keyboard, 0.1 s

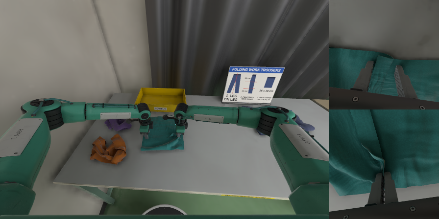R 92 614 431, 1 100 0, 5 0 100, 3. L -114 616 435, 0 100 0, 6 0 100, 39. Base. Head 0 42. Camera 631, 0 67 74, 100 0 0

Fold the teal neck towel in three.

R> x3 L> x6
